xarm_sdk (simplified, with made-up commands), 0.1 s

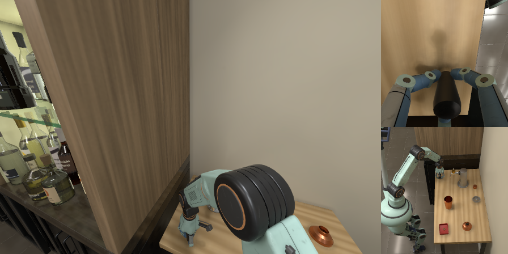R 456 200 29, 0 0 -100, -60 80 0, 20, tips 0 -15 146, 16 10 146, -17 10 146. Camera 67 207 727, 94 -3 -34, -3 -100 0
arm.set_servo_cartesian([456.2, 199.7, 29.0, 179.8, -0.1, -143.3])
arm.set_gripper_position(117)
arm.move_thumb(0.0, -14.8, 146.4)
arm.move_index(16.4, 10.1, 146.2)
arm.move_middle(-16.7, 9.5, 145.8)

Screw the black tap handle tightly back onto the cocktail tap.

arm.set_servo_cartesian([456.2, 199.7, 37.0, 179.8, -0.1, -143.3])
arm.set_gripper_position(29)
arm.move_thumb(0.0, 1.6, 138.1)
arm.move_index(-3.5, -2.3, 134.0)
arm.move_middle(2.3, -1.0, 134.5)
